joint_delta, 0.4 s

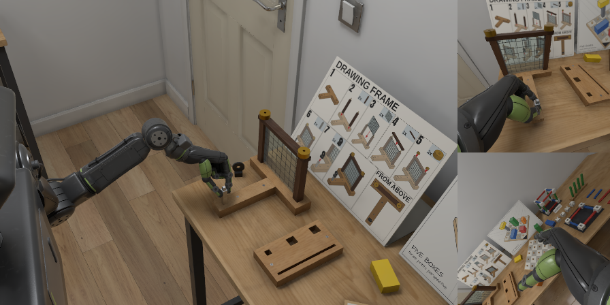R joints 9 72 9 130 -114 56 -69, 469 -267 349, 46 81 -37, 78 -57 -27, 96, tips 15 -12 123, 21 106 124, 4 106 125, -13 107 122, -28 104 102. L joints 4 31 17 102 54 -69 20, 483 347 75, 15 -54 -83, -96 -27 0, 1, tips 16 -35 124, 17 -57 126, 6 -45 62, -10 -43 56, -22 -42 51. Torso joints 443. Base. Camera 199 -535 1052, 24 70 -68, 94 -33 -1

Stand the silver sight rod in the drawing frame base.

L503498500474512507486499t503484494i502516493m500500501r500500500l500500500 B500500500
